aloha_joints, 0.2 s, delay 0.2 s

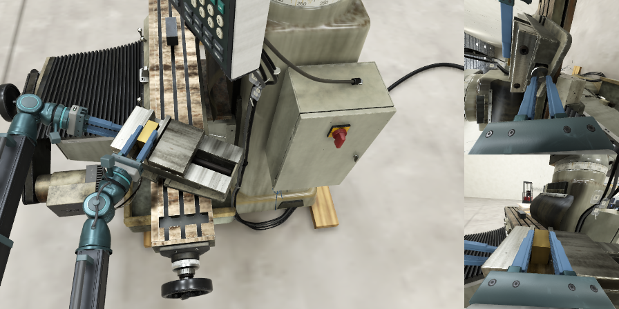R joints -42 182 212 -85 -24 -95, 870 437 103, 95 30 -4, 30 -95 0, 32. L joints 40 233 235 70 -95 17, 846 540 33, 52 -78 -33, -45 8 -89, 18. Torso joints 726. Camera 584 -29 898, 41 27 -87, 61 -79 5
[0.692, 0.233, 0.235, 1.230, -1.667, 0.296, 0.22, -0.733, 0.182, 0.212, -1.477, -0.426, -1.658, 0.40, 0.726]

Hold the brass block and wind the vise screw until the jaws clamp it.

[0.692, 0.232, 0.234, 1.230, -1.662, 0.288, 0.35, -0.733, 0.182, 0.212, -1.482, -0.425, -1.653, 0.00, 0.726]
